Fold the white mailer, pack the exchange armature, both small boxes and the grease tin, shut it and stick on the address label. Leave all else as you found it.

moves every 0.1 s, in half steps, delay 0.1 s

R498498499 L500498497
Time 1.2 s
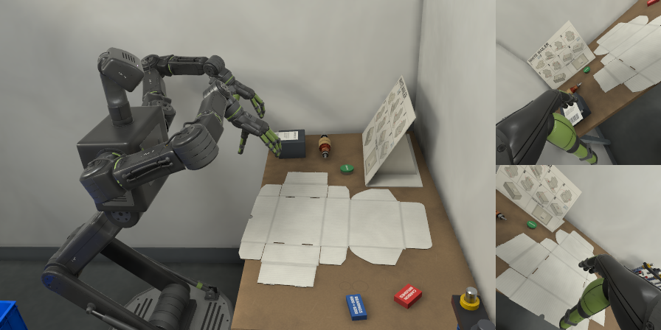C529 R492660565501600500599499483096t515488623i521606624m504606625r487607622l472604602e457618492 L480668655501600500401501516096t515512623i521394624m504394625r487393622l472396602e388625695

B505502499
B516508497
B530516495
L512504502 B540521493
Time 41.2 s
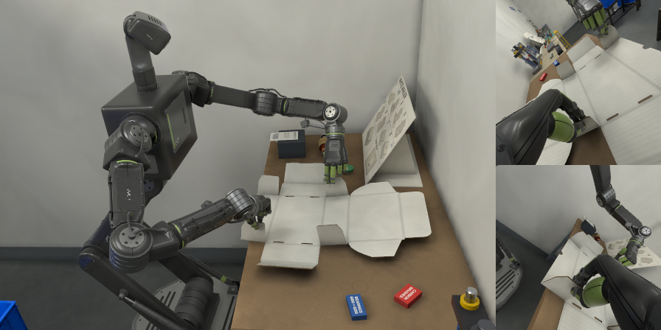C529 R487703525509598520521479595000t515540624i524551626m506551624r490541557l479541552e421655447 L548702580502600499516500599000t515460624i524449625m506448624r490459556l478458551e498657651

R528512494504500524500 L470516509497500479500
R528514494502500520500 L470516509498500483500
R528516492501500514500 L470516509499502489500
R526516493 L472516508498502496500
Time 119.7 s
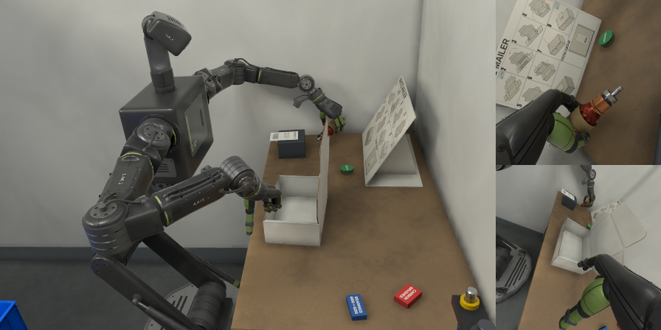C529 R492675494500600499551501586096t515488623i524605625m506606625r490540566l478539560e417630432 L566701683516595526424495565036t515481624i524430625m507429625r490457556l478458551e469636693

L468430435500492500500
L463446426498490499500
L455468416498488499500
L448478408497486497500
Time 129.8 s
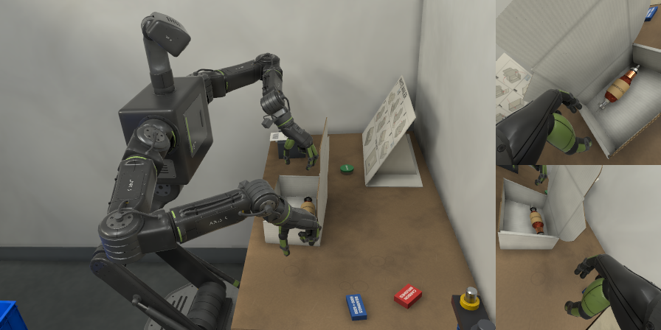C529 R515684473500600500585500553055t515512625i524582626m506582626r490540566l479539559e424635433 L524687588488599503409488539057t515489625i523417626m506417625r490460566l479461560e503628670

R537510476500520500500 L515502590499526502500
R537510476498522499500 L517502586496528492500
R536508478498522499500 L522504580495532488500
R536508478498520499500 L533504574493534486500
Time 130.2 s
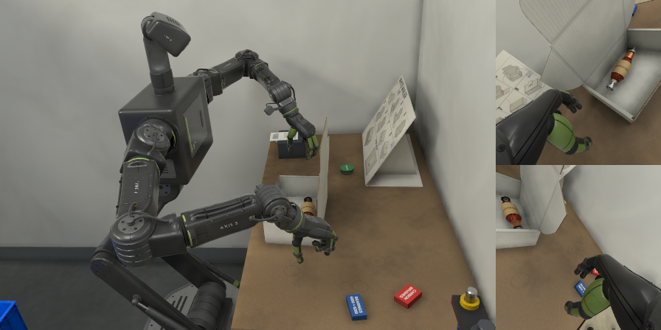C529 R522686468499600500591500541055t515512625i524582626m506582626r490540566l479539559e429639434 L527687605488599503417488554057t515489625i523417626m506417625r490460566l479461560e483627687

R536510478498520499500 L549504563493534486500
R537512476500520500500 L565506553495534488500
R539514475500520500500 L576506539498536490500
R540516473498520499500 L585506526499538494500
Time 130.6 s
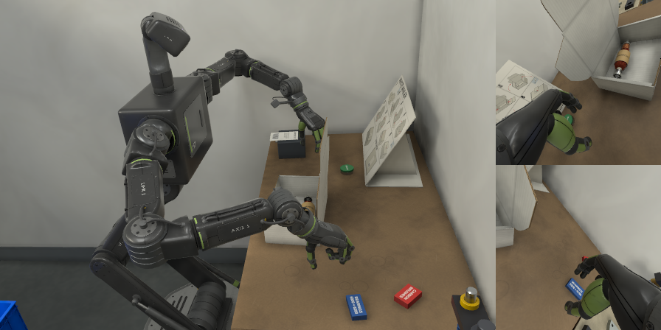C529 R532689463499600500597500525055t515512625i524582626m506582626r490540566l479539559e435642435 L539689620498600500434499575057t515489625i523417626m506417625r490460566l479461560e473627693

R542518475498518499500 L588508513500538497500e566500466
R540518476498518499500 L588514503500536497500
R540518473498518499500e532508511 L589522495500534497500
R540520473500516500500 L587534491501532498500
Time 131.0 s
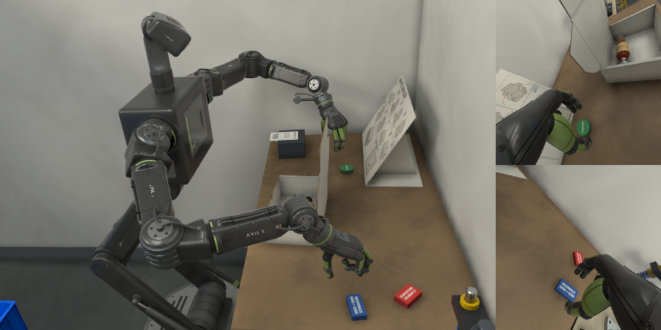C529 R541694457500600500599500511055t515512625i524582626m506582626r490540566l479539559e442645437 L559692623500600500457500590057t515489625i523417626m506417625r490460566l479461560e486628685

R529518480500512500500 L564528491501524498500
R512508492 L527512496
L502498501
L495496503
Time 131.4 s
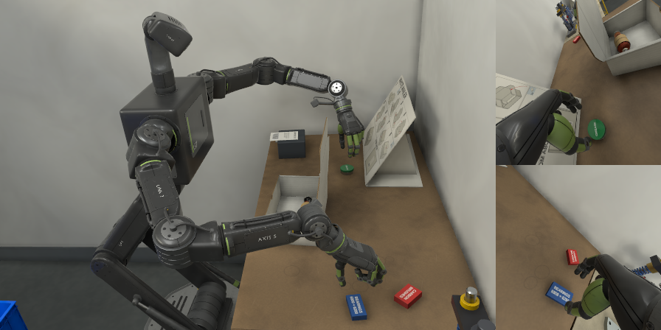C529 R547697454499600500600501504055t515512625i524582626m506582626r490540566l479539559e447647440 L570697621500600500470500595057t515489625i523417626m506417625r490460566l479461560e499633675

hold
hold
hold
L500500500
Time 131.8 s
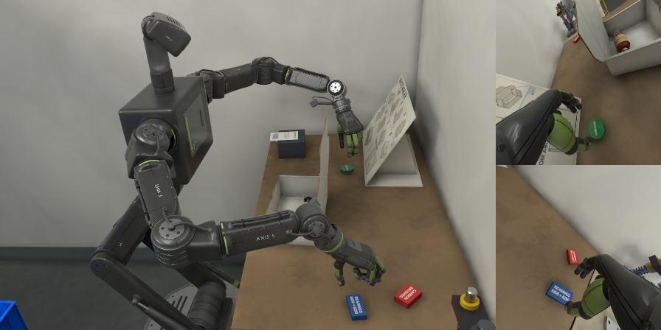C529 R546697454499600500600501504055t515512625i524582626m506582626r490540566l479539559e447647439 L570696621500600500470500595057t515489625i523417626m506417625r490460566l479461560e498633675

L500500500
hold
hold
R500504500
R498536499
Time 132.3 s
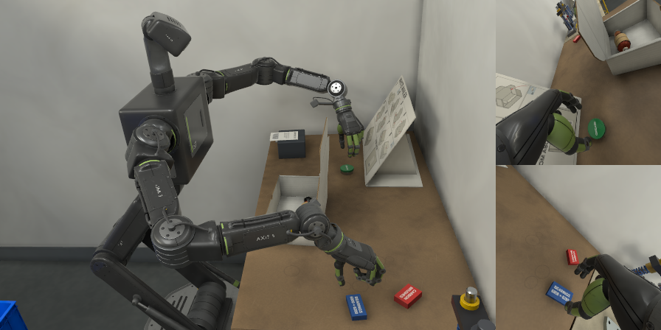C529 R546697454500600500600500504055t515512625i524582626m506582626r490540566l479539559e447647439 L570697621500600501470500595057t515489625i523417626m506417625r490460566l479461560e499633675

R496570499
R496578499500502497500
R498566499
R499550502
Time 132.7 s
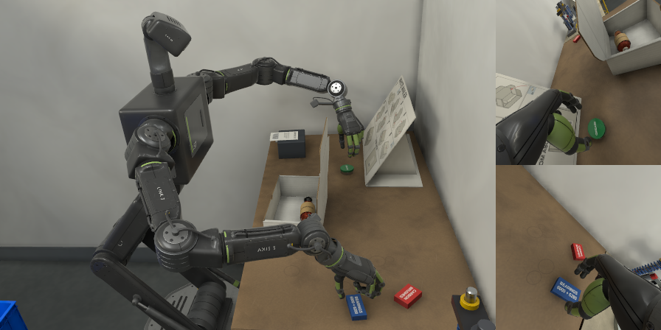C529 R546707454499600500600501504055t515512625i524582626m506582626r490540566l479539559e447651441 L570697621500600501470500595057t515489625i523417626m506417625r490460566l479461560e499633675

R497534500500500500500
R497518500
hold
hold
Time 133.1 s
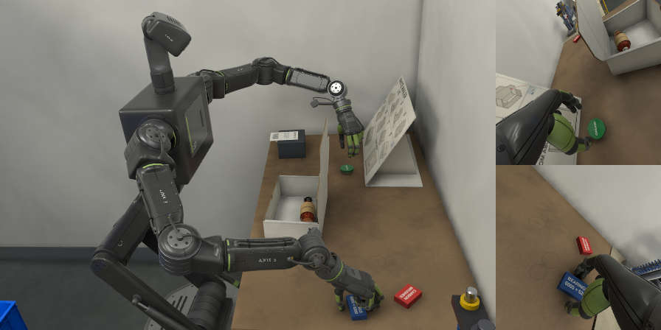C529 R546717453500600500600500503055t515512625i524582626m506582625r490540566l479539559e447655442 L570697621500600501470500595057t515489625i523417626m506417625r490460566l479461560e499633675

hold
Rm501501500
hold
R497498500
hold
R497498500m500501500
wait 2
Rt500504500i500495500m500495500
hold
Rt500505500i500495500m500495500
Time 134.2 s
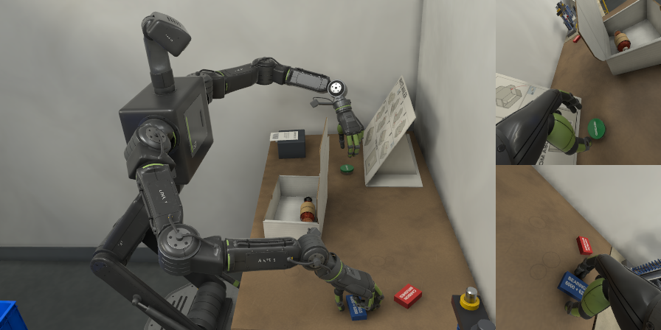C529 R546717453500600500600500503054t515512625i524581626m507582625r490540566l479539559e447655442 L570697621500600501470500595057t515489625i523417626m506417625r490460566l479461560e499633675

Ri500494500m500495500
Rt500504500i500494500m500495500
Rt500504500i500494500m500495500
Rt500505500i500494500m500495500
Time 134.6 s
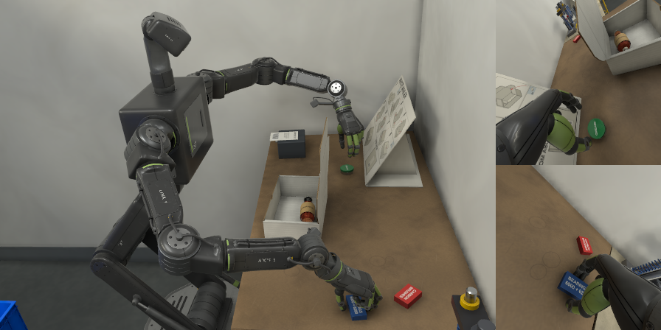C529 R546717453500600500600500503043t515516625i524573626m507575625r490540566l479539559e447655442 L570697621500600501470500595057t515489625i523417626m506417625r490460566l479461560e499633675

Rt500506500i500494500m500495500
Rt500506499i499493499m500495500
R497500500t500502499i499498499m500495500
Rt500503499i499497499m500499499
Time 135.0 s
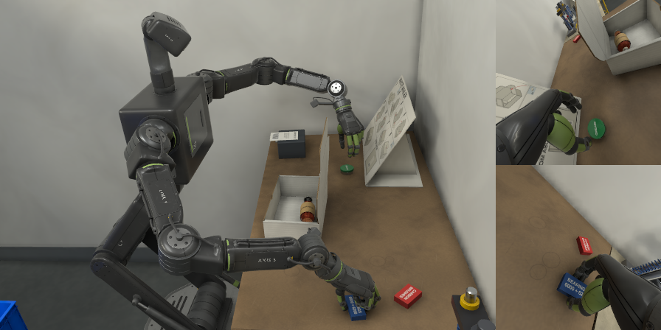C529 R546717453500600500600500503034t515520625i524568626m507569625r490540566l479539559e447655442 L570697621500600501470500595057t515489625i523417626m506417625r490460566l479461560e499633675

Rt500508499i500496499m500499499r500500499
Rt500513498i500494499m499497499r500500497l500500497
Rt501515498i499493499m499495499
Rr500500497
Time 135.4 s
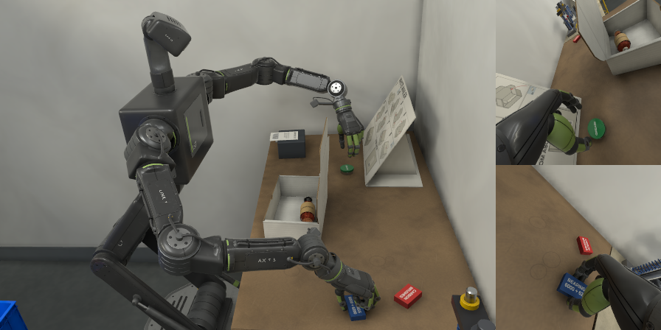C529 R546717454500600500600500503033t515520625i524567625m506568625r490540565l479539559e447655442 L570697621500600501470500595057t515489625i523417626m506417625r490460566l479461560e499633675

Rr500500497l501500498
Rt501513497i499493498m500495498l501501498
Rr500500497l500501498
hold
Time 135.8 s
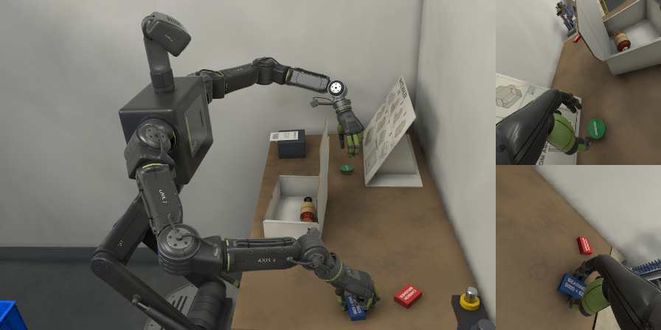C529 R546717454500600500600500503032t515521625i524567626m506568625r491540561l479540555e447655442 L570697621500600501470500595057t515489625i523417626m506417625r490460566l479461560e499633675

R498486499r499500497l500500498
R498460499
R496434505500498500500r500501497l500501498
R488422511500496500500
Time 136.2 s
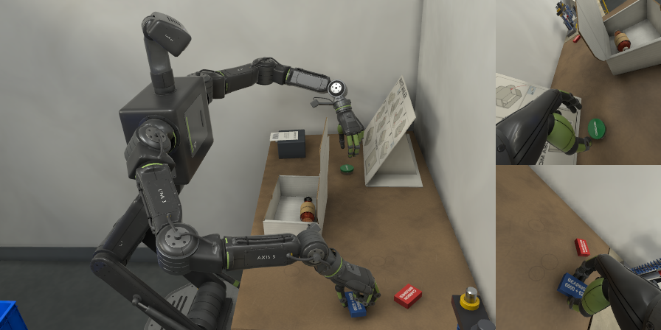C529 R546712453500600500600500503032t515521624i524567626m506568625r490540558l479540553e447653442 L570697621500600501470500595057t515489625i523417626m506417625r490460566l479461560e499633675

R475420518500492500500
R462420528500484500500r499501499l500501499e472462480
R446434541500478500500e462462480
R435452550502472501500
